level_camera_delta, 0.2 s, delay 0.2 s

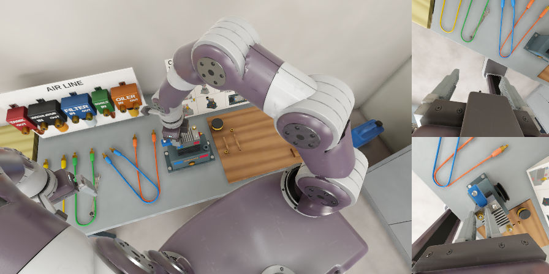R -97 695 371, 1 100 0, 15 0 99, 22. L -338 585 132, 0 100 0, 85 0 52, 94. Base. Camera 906, 0 88 48, 100 0 0

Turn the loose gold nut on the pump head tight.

R500501500500490499505 L500500500500500500500 B500500500
